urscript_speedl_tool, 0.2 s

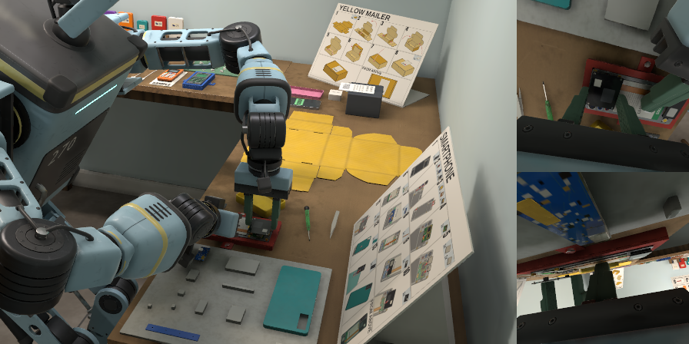R -39 645 970, 31 52 79, -93 1 35, 0. L 34 637 960, 0 100 -1, -97 1 24, 44. Base. Camera 676, 2 48 88, 100 -4 0

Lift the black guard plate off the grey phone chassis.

speedl(in_tool([0.000, 0.000, 0.000, 0.00, 0.00, 0.00]), a=5) # right
rq_move(255) # right
speedl(in_tool([-0.002, -0.002, 0.001, 0.00, 0.00, 0.00]), a=5) # left
rq_move(176) # left
set_base([0.000, 0.000, 0.00])
